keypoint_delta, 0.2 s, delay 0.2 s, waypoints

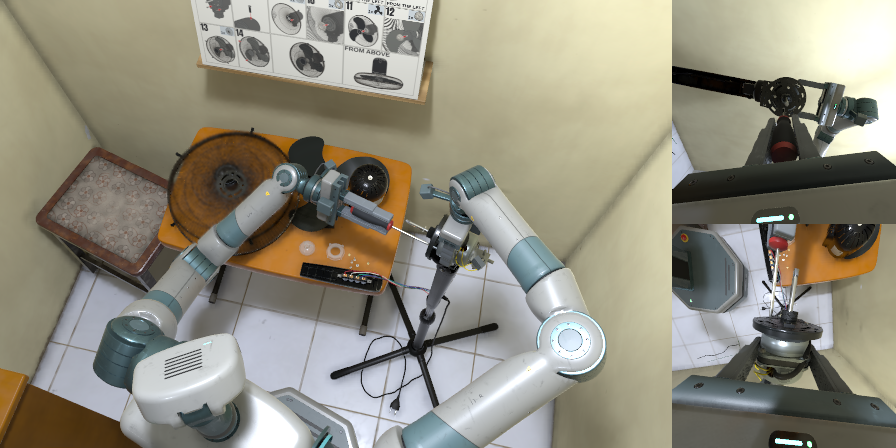R 231 1275 563, 1 100 -1, 51 0 86, 81. L 77 1275 619, 87 -2 -49, 15 -94 30, 30. Base. Camera 2259, -3 90 44, 100 3 0

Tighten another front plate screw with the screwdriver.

R498500501506500508497500490 L483502508507520513495481490 B500500500
